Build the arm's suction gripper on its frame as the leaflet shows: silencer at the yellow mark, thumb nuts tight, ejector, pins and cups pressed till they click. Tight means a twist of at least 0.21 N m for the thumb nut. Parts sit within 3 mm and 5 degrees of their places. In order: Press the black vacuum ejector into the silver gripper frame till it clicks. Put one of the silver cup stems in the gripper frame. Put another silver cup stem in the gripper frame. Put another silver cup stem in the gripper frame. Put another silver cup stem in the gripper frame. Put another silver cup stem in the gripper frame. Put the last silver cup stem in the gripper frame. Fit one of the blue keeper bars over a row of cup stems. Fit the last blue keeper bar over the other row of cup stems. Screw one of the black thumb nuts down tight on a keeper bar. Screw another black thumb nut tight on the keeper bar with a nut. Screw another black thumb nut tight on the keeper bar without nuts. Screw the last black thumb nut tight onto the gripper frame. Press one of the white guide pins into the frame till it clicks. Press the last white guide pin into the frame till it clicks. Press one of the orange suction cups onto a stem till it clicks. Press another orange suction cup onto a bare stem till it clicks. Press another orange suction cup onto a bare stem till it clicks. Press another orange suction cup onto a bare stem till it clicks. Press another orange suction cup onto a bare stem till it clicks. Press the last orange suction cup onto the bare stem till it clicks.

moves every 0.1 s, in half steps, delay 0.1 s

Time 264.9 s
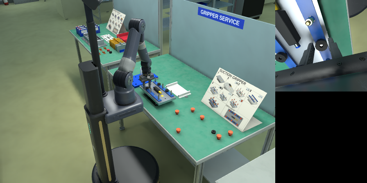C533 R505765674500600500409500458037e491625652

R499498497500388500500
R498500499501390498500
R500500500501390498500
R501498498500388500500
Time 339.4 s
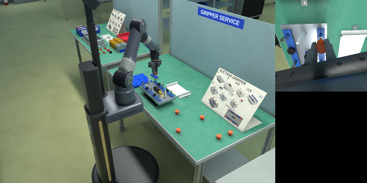C533 R524748702500600500573500568020e493627653

hold
hold
hold
hold
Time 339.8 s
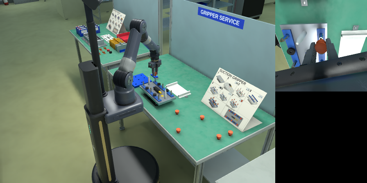C533 R524748702500600500573500568026e493627653

R501500496
hold
hold
hold
R497498497496500505500
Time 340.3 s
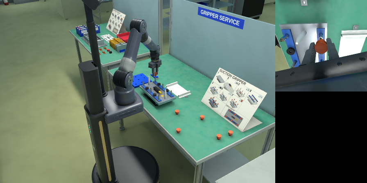C533 R524749701500600500573500568028e493627653

R498498495490500509500
R499508496
R499516497
R499520497
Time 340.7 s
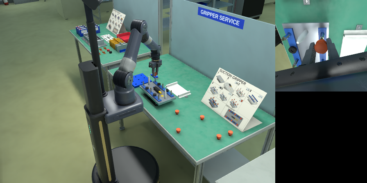C533 R523749701496600496573506568028e495629655

R499520497
R501518498
R501518498
R501518498
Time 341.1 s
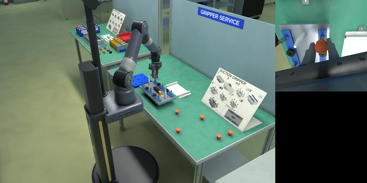C533 R523754701496600496573506568028e496631657

R501518498
R501512498
R501506498
R499500497
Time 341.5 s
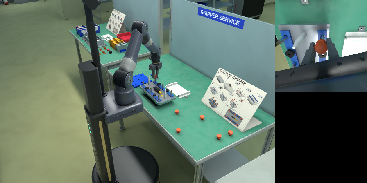C533 R523755701496600496573506568028e496631657

R499494497
R501492498
hold
hold
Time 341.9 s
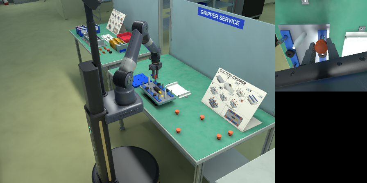C533 R523755701496600496573506568028e496631657

R501492498500500500517
hold
hold
hold
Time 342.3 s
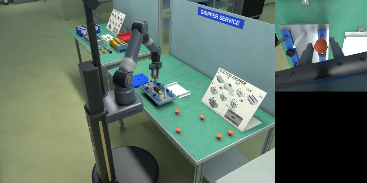C533 R524754701496600496573506568046e496631657

R499500497
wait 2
R502470488503500499500
R505442472503500497500
R511438444504500495500
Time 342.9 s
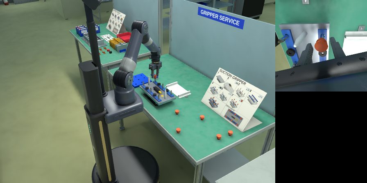C533 R524751700496600496573505568045e495629655

R517446419503500497500
R522460406503500497500
R523476402503500497500
R522488400
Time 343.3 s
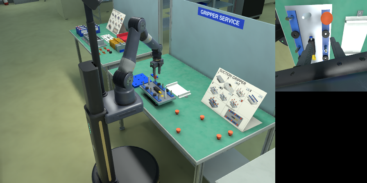C533 R527740685499600500573501568045e491619640

R521494397
R521500395
R523502396
R522506398
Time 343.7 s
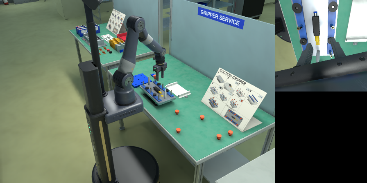C533 R531738665500600501573500568045e490615627

R523508396
R522510398
R522512398
R523514396
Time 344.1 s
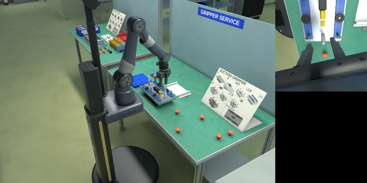C533 R536740640499600501573500568045e491613619

R522514400
R522516400
R522518398
R524520398
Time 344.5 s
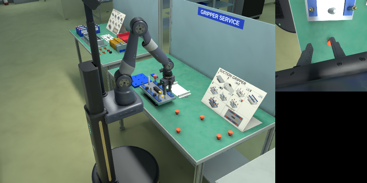C533 R541743618500600501573500568045e495614611

R524520398
R524524398
R523526402
R524530400
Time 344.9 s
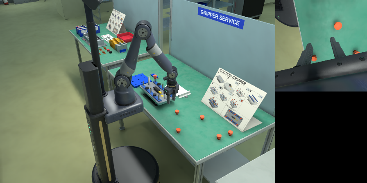C533 R546748596499600501573500568045e502617601

R523534402
R522540404
R520548410
R519558420
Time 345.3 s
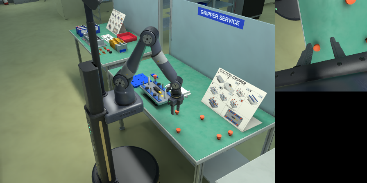C533 R550755575500600501573500568045e511623589

R518566430
R511562455
R505554479
R502534494
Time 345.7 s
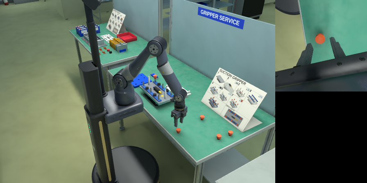C533 R554767561499600501573500568045e521634577

R500518500
R497508501
hold
hold
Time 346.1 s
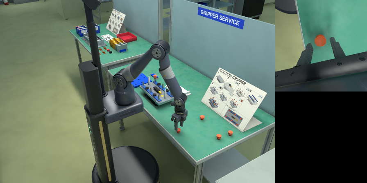C533 R554774559500600500573500568045e524638575

R500498500
R500500500
R498514499
R498530499
R498534499
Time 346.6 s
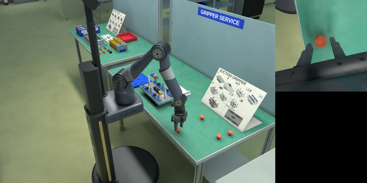C533 R554775559500600500573500568045e525639575

R498530499
R498518499
hold
R500500500
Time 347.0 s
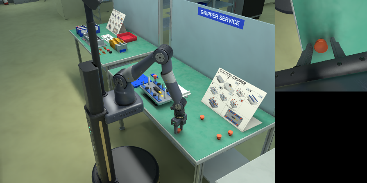C533 R554782559500600500573500568045e528643573

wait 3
R497500503
hold
hold
R499498502
hold
hold
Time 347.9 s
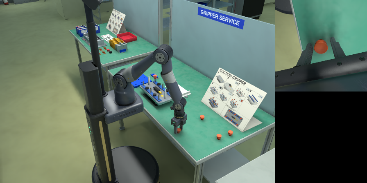C533 R554782559500600500573500568045e528643573

R500500500500500500460
R500500500500500500460
R498500499500500500460
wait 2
R499498502501500498460
hold
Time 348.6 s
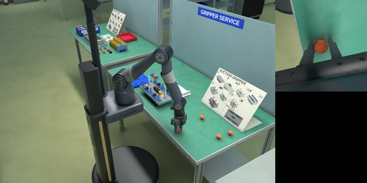C533 R553782559500600500573500568031e528643573

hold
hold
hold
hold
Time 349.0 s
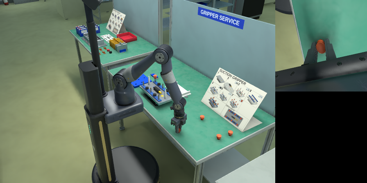C533 R554782559500600500573499568019e528643573

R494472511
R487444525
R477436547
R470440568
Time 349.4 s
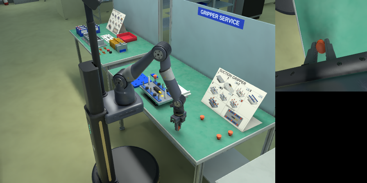C533 R553778561500600500573499568020e525638576

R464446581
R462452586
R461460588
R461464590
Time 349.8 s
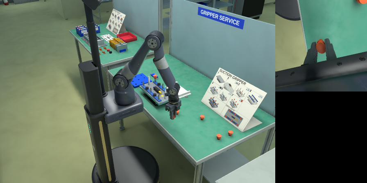C533 R545764578501600500573500568020e516626589

R461468588
R458468591
R459470589
R460470592
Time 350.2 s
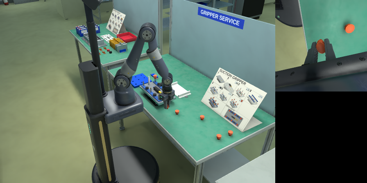C533 R537756598501600500573500568019e506618602

R460472592
R460474592
R459476594
R460476592
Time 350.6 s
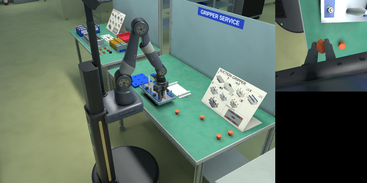C533 R529751616501600500573500568019e495614612

R463476589
R467480577
R481488544
R495496515501500503500
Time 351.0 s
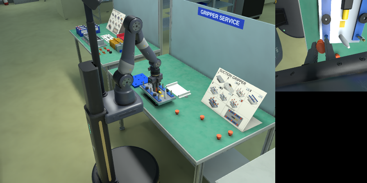C533 R520745637501600500573500568019e485611618

hold
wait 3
R501500498
R503500499
hold
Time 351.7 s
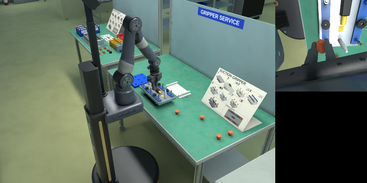C533 R519745639500600500573500568019e485611618

R501500498
hold
hold
B500496500
B501485500
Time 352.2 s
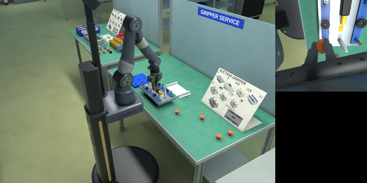C533 R520745639500600500573500568019e485611619

B501470500
B501457500
B502449499
B502446499
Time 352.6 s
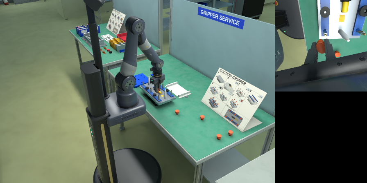C533 R524745632500600500573500568019e491611608

B502450500
B501458500
B501472500
B500487500
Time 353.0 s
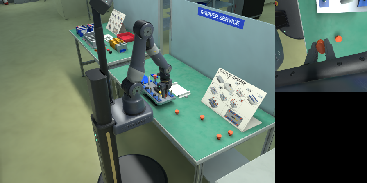C533 R537745610500600500573500568019e502611590

hold
hold
hold
hold
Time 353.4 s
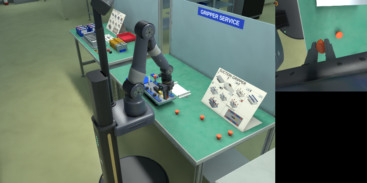C533 R538745607500600500573500568019e503611587

R486496527
R473494560
R465494577
R464496581
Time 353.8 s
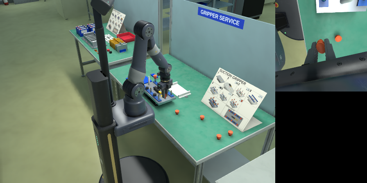C533 R535744614500600500573500568019e502612589

R464500579
R470508570
R479514548
R488518530
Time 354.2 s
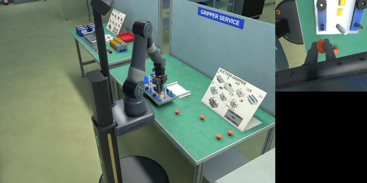C533 R528744629500600499573500568019e500613597

R494516513
R499512502
R501506498
hold
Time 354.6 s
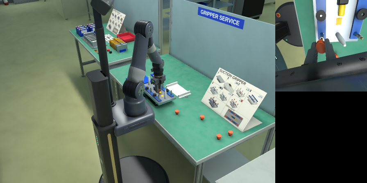C533 R526748635500600500573500568020e502615602

hold
hold
R501508498
R503518499
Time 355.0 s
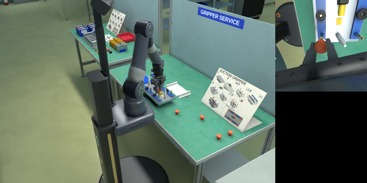C533 R526748635500600500573500568026e502615602

R503520499
R501520498
R501520498
R501518498
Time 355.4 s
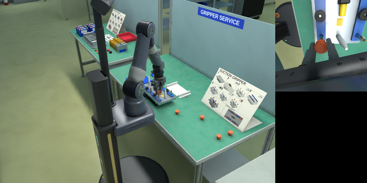C533 R526753635500600500573500568028e505617606

R501518498
R500516500
R500512500
R500506500
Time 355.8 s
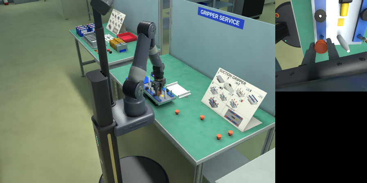C533 R526755635500600500573500568028e507618608

R500498500
R500494500
R500492500
hold
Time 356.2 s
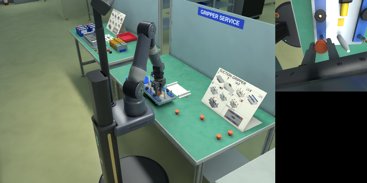C533 R526755635500600500573500568028e506618607

hold
R500492500500500500517
hold
hold
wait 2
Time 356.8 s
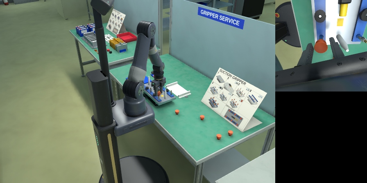C533 R526754635500600500573500568046e506618607

hold
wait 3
R506470494
R517442487
R541436474
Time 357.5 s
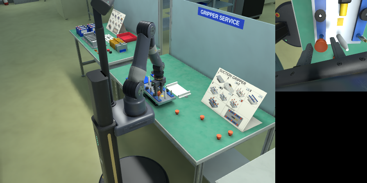C533 R527751635500600500573501568045e505616605

R564450461
R579474453
R587496450501500498500
R587514450
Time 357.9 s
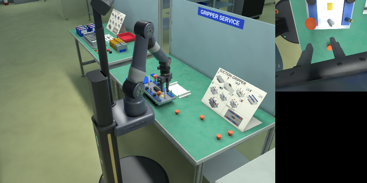C533 R539741627499600500573500568045e504613594

R587522450
R590528448
R587532450
R585536451
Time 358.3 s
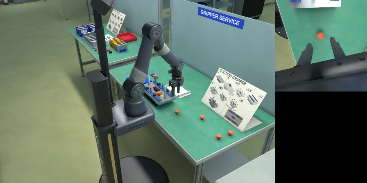C533 R558745616500600501573500568045e516616593

R585538451
R585538451
R583540450
R582544452
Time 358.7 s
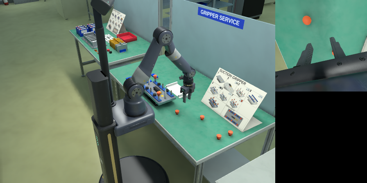C533 R577753606500600501573500568045e531624590

R579548455
R574552458
R566556461
R548554472
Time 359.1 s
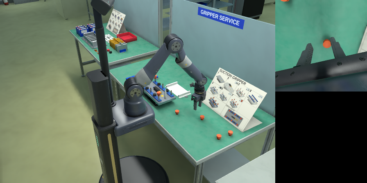C533 R592761597500600501573500568045e546635586

R524544485
R508530494
R501516498
R498506499
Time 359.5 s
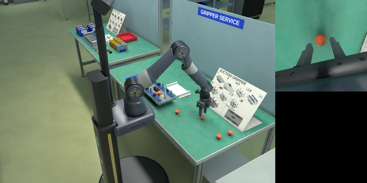C533 R601773591500600500573500568045e554644585

hold
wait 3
R496498501
hold
hold
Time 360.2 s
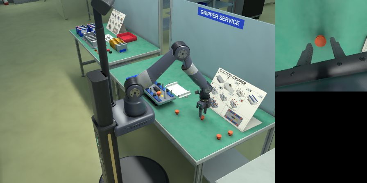C533 R601774591500600500573500568045e554644585

hold
R499514497
R499532496
R499536496
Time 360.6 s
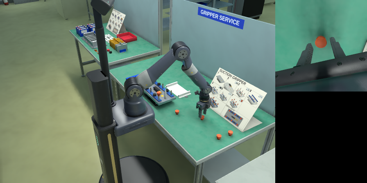C533 R601776591500600500573500568045e555645585

R499532497
R498518499
hold
hold
